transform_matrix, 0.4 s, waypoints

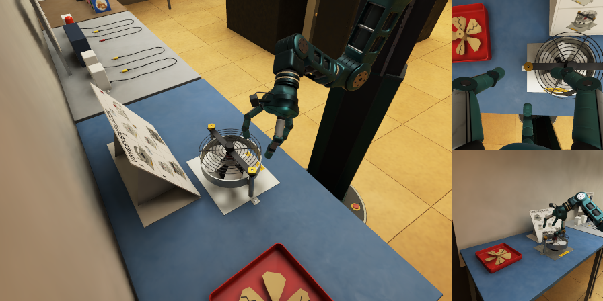R 479 -163 213, 38 -12 -92, -79 -55 -26, 89, tips 0 -53 152, 46 27 152, -46 26 152. Base. Camera 958 26 717, -58 -38 -72, -52 86 -4
matrix: 0.477 -0.791 0.383 0.479 -0.823 -0.555 -0.121 -0.163 0.308 -0.257 -0.916 0.213; gripper: 0.089; thumb: 0.000 -0.053 0.152; index: 0.046 0.027 0.152; middle: -0.046 0.026 0.152
base: 0.000 0.000 0.000

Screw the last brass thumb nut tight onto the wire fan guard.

matrix: 0.313 -0.788 0.530 0.460 -0.855 -0.476 -0.204 -0.155 0.414 -0.390 -0.823 0.228; gripper: 0.090; middle: -0.046 0.027 0.152
